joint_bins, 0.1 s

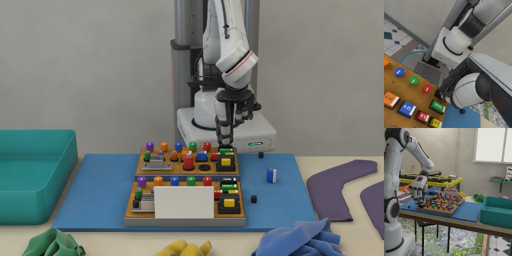R joints 8 15 102 -40 123 141, 435 -60 68, 0 0 -100, -98 21 0, 0, tips 21 58 176, 34 74 178, 9 76 178, -14 57 87, -30 56 78. Torso joints 363. Base. Camera 1850 -422 684, -91 17 -37, 19 98 -1

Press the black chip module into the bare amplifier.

128 127 127 126 132 126 0 128 124 129 128 132 128 129 132 129 128 128 128 128 128 128 128 128 128 128
